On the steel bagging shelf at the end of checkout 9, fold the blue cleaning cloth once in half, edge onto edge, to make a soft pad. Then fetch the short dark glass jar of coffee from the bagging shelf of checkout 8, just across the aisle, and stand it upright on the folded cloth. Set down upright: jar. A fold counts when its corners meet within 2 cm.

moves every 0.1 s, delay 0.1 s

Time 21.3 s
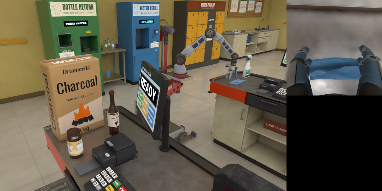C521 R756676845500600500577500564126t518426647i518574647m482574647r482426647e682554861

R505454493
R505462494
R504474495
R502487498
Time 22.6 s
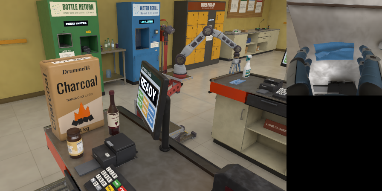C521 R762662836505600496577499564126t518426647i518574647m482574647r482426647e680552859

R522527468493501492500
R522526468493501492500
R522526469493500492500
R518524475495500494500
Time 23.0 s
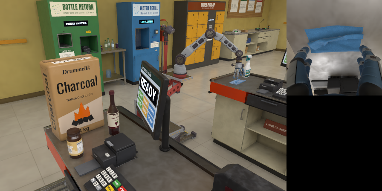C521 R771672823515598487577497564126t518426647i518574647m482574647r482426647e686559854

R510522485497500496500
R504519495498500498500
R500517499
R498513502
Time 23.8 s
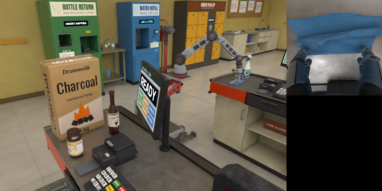C521 R772682821516597483577498564126t518426647i518574647m482574647r482426647e690564853

R493501506501500503500
R495501505502500503500
R496501504502500503500
R497501503502500502500
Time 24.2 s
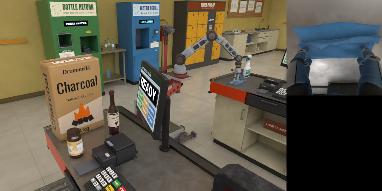C521 R770683823513598485577500564126t518426647i518574647m482574647r482426647e690563854

R497500503503500502500
R497500503503500502500
R498500503503500503500
R498501502503500503500
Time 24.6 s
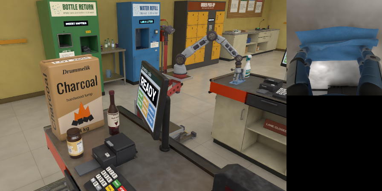C521 R769683825510599489577500564126t518426647i518574647m482574647r482426647e690564853

R497501502503500503500
R497501503503500502500
R497501503503500502500
R497500503503500502500
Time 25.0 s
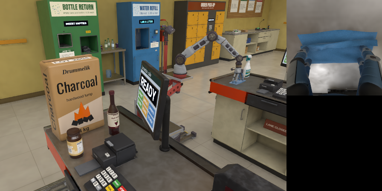C521 R767683826507599492577500564126t518426647i518574647m482574647r482426647e690564853

R497500502502500503500
R497501503502500503500
R497501504503500503500
R495501506
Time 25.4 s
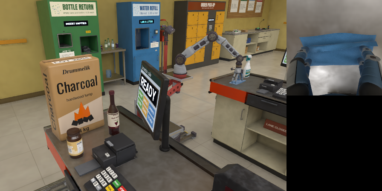C521 R766684827503600496577500564126t518426647i518574647m482574647r482426647e691565852

R493501507502500501500
R491500509501500501500
R492500509501500501500
R492500509501500501500
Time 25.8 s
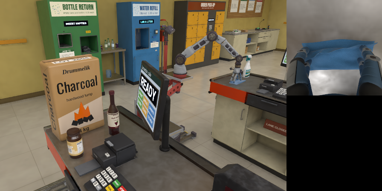C521 R763684831501600498577500564126t518426647i518574647m482574647r482426647e690563853

R492501509502500501500
R491500509
R491500510
R490500511
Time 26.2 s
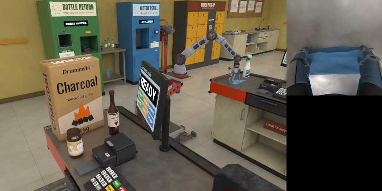C521 R759684834500600500577500564126t518426647i518574647m482574647r482426647e688561855

R491500512
R491500512
R491500511
R491496511
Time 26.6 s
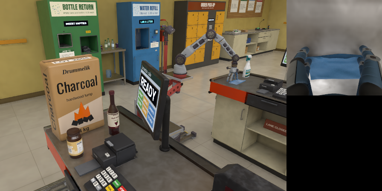C521 R756684839500600500577500564126t518426647i518574647m482574647r482426647e686559857

R491491512
R495480510
R501467505
R508456500
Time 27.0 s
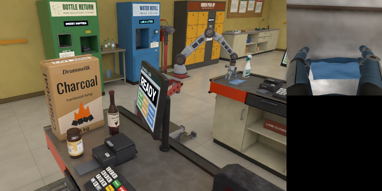C521 R753678843501600500577500564126t518426647i518574647m482574647r482426647e683555859

R511452498
R511457498
R508467498
R505480499
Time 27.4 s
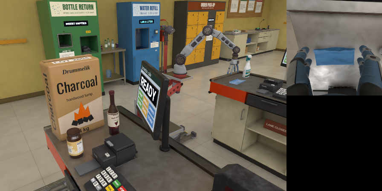C521 R757661842500600500577500564126t518426647i518574647m482574647r482426647e678550861

hold
hold
hold
hold
R496495504t500502500i500498500m500498500r500502500
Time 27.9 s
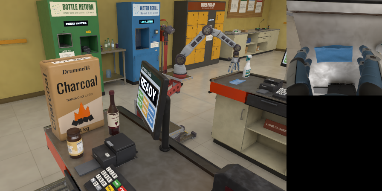C521 R758657842500600500577500564126t518426647i518574647m482574647r482426647e677549861

R489490509500499501500t500505500i500495500m500495500r500505500
R479486518500497501500t500508500i500492500m500492500r500508500
R469488525500495501500i500496500m500496500r500505500
R461489532500493501500t500503500i500496500m500496500r500504500
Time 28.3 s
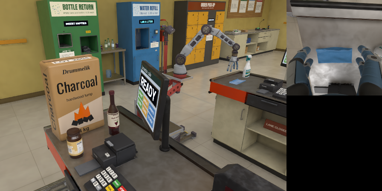C521 R752653847499600500575500566119t518433647i518567647m482567647r482433647e670544865

R457491535500492501500t500501500i500496500m500496500r500504500
R455492536501491501500t500501500
R454493536501490501500t500502500
R454494536500489501500t500504501i500492501m500493501r500508501
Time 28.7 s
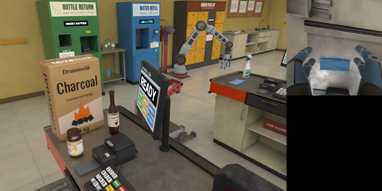C521 R735650860499600500567501574112t518435647i518563647m482563647r482437647e655535872

R454494536500488501500t500499500i500500499m500500499r500500499
R454494535501487501500t500501500i500498500m500499500r500502500
R454493535501486501500t500500499i500504499m500503499r500496499
R454493535500485500500
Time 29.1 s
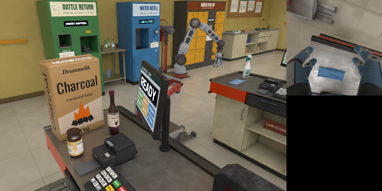C521 R719648873498600500556501583108t518436647i518560647m482561647r482440647e643530876

R454492535500484500500
R454492534501483501500m500501500
R455491533501482501500
R456491532500481501500
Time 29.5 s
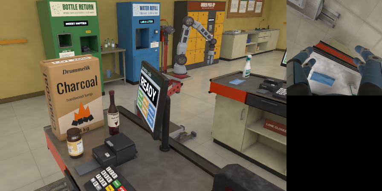C521 R698644889499600499533501594109t518437647i518563646m482563647r482437646e620526879

R458491531500481501500
R461492529501481501500
R463492526501481501500
R465492525501481501500
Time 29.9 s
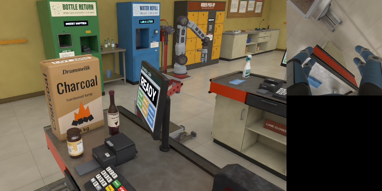C521 R681641901499600499507501600109t518437647i518563646m482563647r482437646e606526875

R467492524500481501500
R468493523500481501500
R470493522500481501500
R470494521500481501500
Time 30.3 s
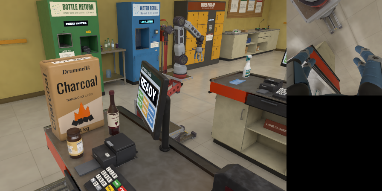C521 R669638909499600498484502599109t518437647i518563646m482563647r482437646e599526870

R472494520501481501500
R472494520501481501500
R473494520500480501500
R474494519500480501500
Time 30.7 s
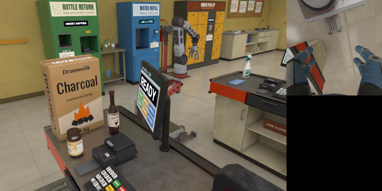C521 R658635917499600498458501591109t518437647i518563646m482563647r482437646e596528863

R475495518500481501500
R475495518501481501500
R475495518500481501500
R474495517500481501500
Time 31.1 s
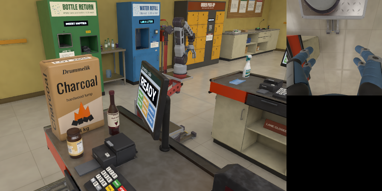C521 R646633925499600497433501574109t518437647i518563646m482563647r482437646e598528857

R475496518500481501500
R475496517501481501500
R475496518501481501500
R474496517501481501500
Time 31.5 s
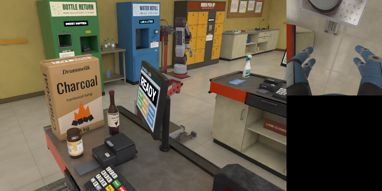C521 R635631932499600497416501554109t518437647i518563646m482563647r482437646e603528855

R475497518501481500500
R475497517501481500500
R475497517501481500500
R476498515502482501500
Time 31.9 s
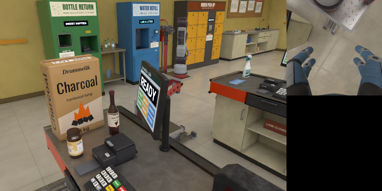C521 R626630938500600497405501532109t518437647i518563646m482563647r482437646e607528856

R479499514502484501500
R484499510502488501500
R489499507501491500500
R494499503
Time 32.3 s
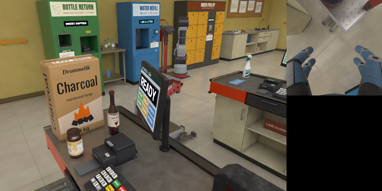C521 R618629944500600500401500511109t518437647i518563646m482563647r482437646e610527858

hold
hold
hold
B499500500
B495500500
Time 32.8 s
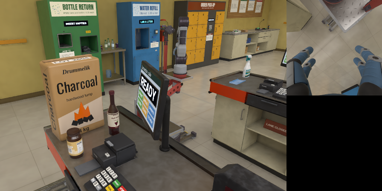C521 R616629945500600500400500507109t518437647i518563646m482563647r482437646e611527859

B489500500
R500500500 B483500500
B477500500
B471500500
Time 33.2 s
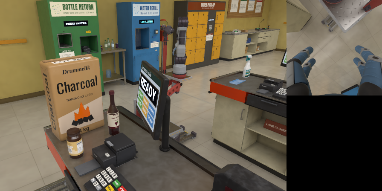C521 R613629943500600500400500507109t518437647i518563646m482563647r482437646e608527857

B465500500
B460500500
B455500500
B450500500
